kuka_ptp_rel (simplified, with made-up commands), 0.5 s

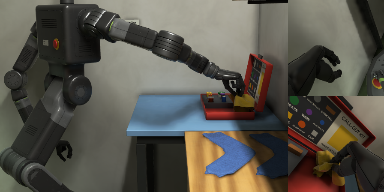R joints 46 72 -68 98 9 -63 96, 503 -535 891, 28 -27 -92, 67 -63 39, 0, tips 13 35 125, 24 47 125, 6 50 126, -10 43 56, -22 41 51. L joints -31 20 -37 58 -112 -47 152, 71 254 488, 28 5 -96, -95 -16 -28, 16, tips 15 -31 124, 23 -62 125, 7 -63 125, -10 -40 66, -21 -39 59. Torso joints 326. Base. Camera -880 -1613 1274, 61 76 -22, 78 -63 -2

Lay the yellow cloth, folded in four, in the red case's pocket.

R: PTP_REL {A1 -10.40, A2 -3.38, A3 -3.72, A4 6.08, A5 -19.91, A6 -11.59, A7 15.82}
R: GRIP(0.2)
L: GRIP(16.7)
